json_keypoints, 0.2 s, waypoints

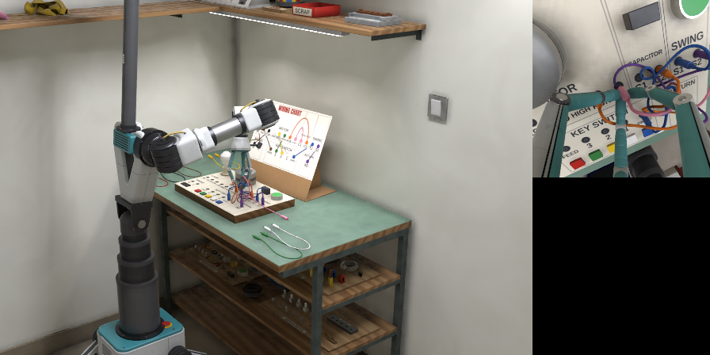R 498 -5 890, -18 -21 -96, -73 -63 27, 4, tips 0 -7 198, 11 9 200, -4 1 198. Base. Camera -1108 -2290 1935, 57 75 -34, 79 -61 0
{"arm": {"points": [519.9, 20.0, 1005.4, 507.3, 2.8, 886.7, 489.5, -12.4, 893.2], "thumb": [0.0, -7.0, 198.4], "index": [11.2, 9.4, 199.5], "middle": [-3.8, 1.3, 198.2]}, "base": [0.0, 0.0, 0.000]}

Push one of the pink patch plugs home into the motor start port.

{"arm": {"points": [521.2, 18.0, 1006.3, 508.5, 0.7, 887.6, 490.8, -14.4, 894.1], "thumb": [0.0, 5.4, 193.8], "index": [-6.0, -3.2, 191.8], "middle": [11.1, -6.4, 190.8]}, "base": [-0.1, 0.0, 0.000]}
